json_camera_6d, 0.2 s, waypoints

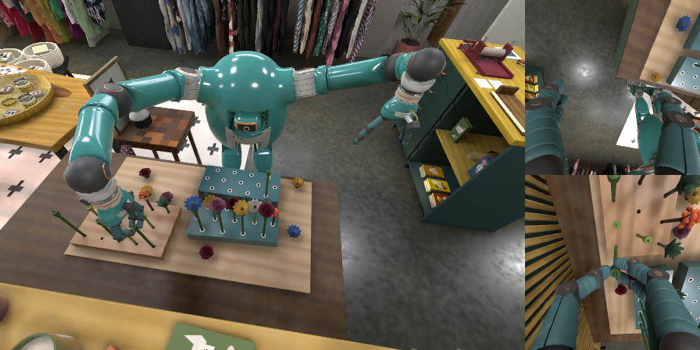R -351 144 655, -5 61 79, 16 -78 61, 3, tips 0 -10 145, 12 10 146, -12 11 146. L 363 -108 738, -5 61 79, -100 3 -8, 126, tips 0 75 145, 12 -74 147, -12 -74 147. Base. Camera 823, 5 -61 -79
{"right": {"position": [-0.351, 0.144, 0.655], "rotation": [-0.987, -0.154, 0.055, 0.155, -0.776, 0.611], "gripper": 0.003, "thumb": [0.000, -0.010, 0.145], "index": [0.012, 0.010, 0.146], "middle": [-0.012, 0.011, 0.146]}, "left": {"position": [0.363, -0.108, 0.738], "rotation": [0.074, 0.792, -0.607, -0.996, 0.031, -0.081], "gripper": 0.126, "thumb": [0.000, 0.075, 0.145], "index": [0.012, -0.074, 0.147], "middle": [-0.012, -0.074, 0.147]}, "base": [0.000, 0.000, 0.000]}

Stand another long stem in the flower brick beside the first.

{"right": {"position": [-0.347, 0.125, 0.638], "rotation": [-0.986, -0.155, 0.055, 0.155, -0.776, 0.612], "gripper": 0.000, "thumb": [0.000, -0.001, 0.142], "index": [0.012, 0.003, 0.144], "middle": [-0.012, 0.004, 0.144]}, "left": {"position": [0.363, -0.108, 0.738], "rotation": [0.074, 0.791, -0.607, -0.996, 0.031, -0.081], "gripper": 0.126, "thumb": [0.000, 0.075, 0.145], "index": [0.012, -0.074, 0.147], "middle": [-0.012, -0.074, 0.147]}, "base": [0.000, 0.000, 0.000]}
